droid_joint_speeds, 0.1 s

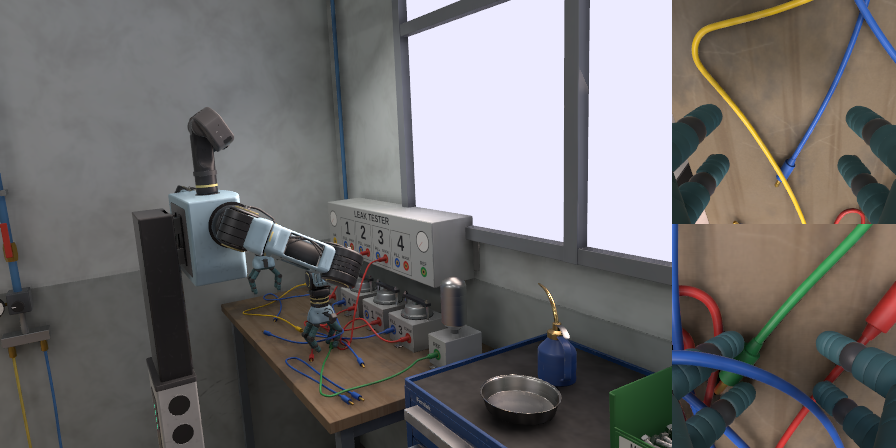R joints 63 23 -103 101 61 -74 -100, 354 -34 18, 0 -1 -100, -100 -8 1, 43, tips 18 -32 129, 19 27 127, -19 27 127, -19 -27 127. L joints 43 98 -73 120 79 -61 -158, 323 421 104, 0 0 -100, 100 -8 0, 76, tips 18 46 131, 19 -46 131, -19 -46 131, -19 45 131. Torso joints 824. Base. Camera -250 -1458 674, 42 89 -17, 89 -44 -7

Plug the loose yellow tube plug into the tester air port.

[0.02, 0.01, 0.02, 0.05, 0.02, -0.04, 0.02, 0.29, -0.001, -0.064, 0.011, 0.000, 0.000, 0.000, 0.000, 0.000, 0.000, 0.000, -0.021, 0.012, 0.00, 0.00, 0.00, -0.01, 0.00, 0.00, -0.01, 0.32, 0.000, 0.000, 0.000, 0.000, 0.000, 0.000, 0.000, 0.000, 0.000, 0.000, 0.000, 0.000, 0.000, 0.000, 0.000, 0.00]
